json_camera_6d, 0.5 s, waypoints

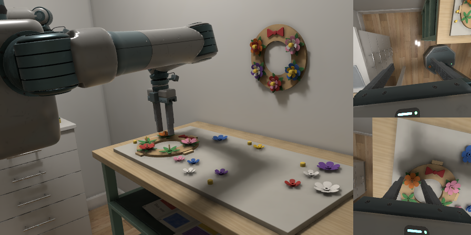R -45 50 1296, 10 97 24, 62 13 -78, 63. L -508 -149 1361, 9 97 23, 67 11 -73, 128. Base. Camera 401, -9 -97 -23
{"right": {"position": [-0.045, 0.050, 1.296], "rotation": [0.782, -0.222, 0.582, 0.615, 0.128, -0.778], "gripper": 0.063}, "left": {"position": [-0.508, -0.149, 1.361], "rotation": [0.737, -0.223, 0.638, 0.669, 0.111, -0.734], "gripper": 0.128}, "base": [0.000, 0.000, 0.000]}

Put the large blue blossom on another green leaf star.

{"right": {"position": [0.050, 0.020, 1.255], "rotation": [0.887, -0.185, 0.423, 0.453, 0.169, -0.875], "gripper": 0.063}, "left": {"position": [-0.508, -0.149, 1.360], "rotation": [0.737, -0.223, 0.638, 0.670, 0.112, -0.734], "gripper": 0.128}, "base": [0.000, 0.000, 0.000]}
